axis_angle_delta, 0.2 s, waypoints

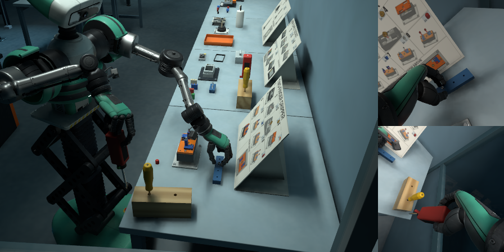R 438 -297 294, 0 -31 -95, 100 1 0, 37, tips 13 18 124, 22 70 125, 7 71 126, -10 43 56, -21 37 54. L 630 37 35, 1 -1 -100, -96 -27 0, 17, tips 15 -31 124, 24 -62 126, 6 -64 126, -10 -40 66, -21 -39 59. Base. Camera 975 -943 883, -36 75 -55, 90 43 0

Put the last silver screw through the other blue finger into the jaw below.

right position: 0.0 0.0 0.1; gripper: 2.2; thumb: 0.1 1.7 -0.3; index: 0.0 -0.7 -0.1; middle: -0.1 -1.0 -0.3; ring: 0.0 0.0 0.0; little: 0.1 0.0 0.0
left position: 0.0 0.0 -0.2; rotation: -0.63 0.76 -0.15 0.2; gripper: 0.6; thumb: 0.0 -0.5 0.0; index: 0.0 0.6 0.0; middle: 0.0 0.7 -0.1; ring: 0.0 0.0 0.0; little: 0.0 0.0 0.0
base: 0.0 0.0 0.0
